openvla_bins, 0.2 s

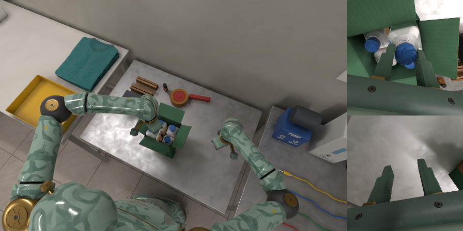R 228 143 991, 2 41 91, -91 38 -16, 39. L -95 57 934, 2 41 91, -64 -70 33, 31. Base. Camera 1887, -2 -40 -91

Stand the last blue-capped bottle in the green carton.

128 128 128 128 128 128 90 129 140 156 128 128 128 57 128 128 128
